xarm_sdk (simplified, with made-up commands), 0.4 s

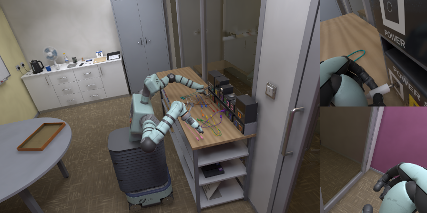R 426 -479 243, 52 6 -85, 10 -99 0, 15, tips 14 20 90, 14 59 92, 6 36 62. L 760 331 28, 51 0 -86, 1 -100 0, 2, tips 15 -27 91, 16 -45 92, 5 -38 52. Base. Camera 111 -1444 1013, 8 87 -49, 98 -16 -13
right.set_servo_cartesian([426.2, -479.2, 243.1, -179.8, -31.7, 5.9])
right.set_gripper_position(162)
right.move_thumb(13.9, 19.8, 90.2)
right.move_index(14.0, 59.2, 91.5)
right.move_middle(5.6, 36.3, 61.8)
left.set_servo_cartesian([759.6, 331.3, 27.8, 179.8, -31.0, 0.6])
left.set_gripper_position(24)
left.move_thumb(14.9, -26.7, 90.6)
left.move_index(15.6, -45.0, 92.1)
left.move_middle(5.3, -38.1, 52.4)
base.move(0.0, 0.0, 0.0)

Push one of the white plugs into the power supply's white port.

right.set_servo_cartesian([426.1, -479.2, 243.2, -179.8, -31.7, 5.9])
right.move_thumb(14.0, 19.2, 90.4)
right.move_index(13.9, 59.7, 91.5)
right.move_middle(5.6, 36.3, 61.9)
left.set_servo_cartesian([765.5, 331.0, 27.8, 179.8, -31.0, 0.6])
left.set_gripper_position(0)
left.move_thumb(16.6, -38.5, 85.4)
left.move_index(18.6, -33.6, 85.0)
left.move_middle(5.3, -38.2, 52.5)
